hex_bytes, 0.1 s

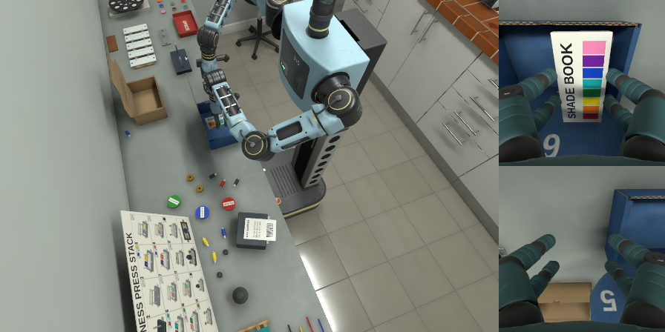R -201 894 895, -13 99 -4, 33 0 -94, 59, tips 18 -37 131, 19 38 131, -19 37 131, -19 -37 131. L -145 911 688, -5 100 -3, 33 -1 -95, 50, tips 19 33 130, 19 -33 131, -19 -33 131, -19 34 131. Base. Camera 1883, -2 89 45, 100 2 0

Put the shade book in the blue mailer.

8017FB80180080080077F8008008008008008008008008008008008008047DA8007FC815800AFA800800800800800800800800800800800800800800800
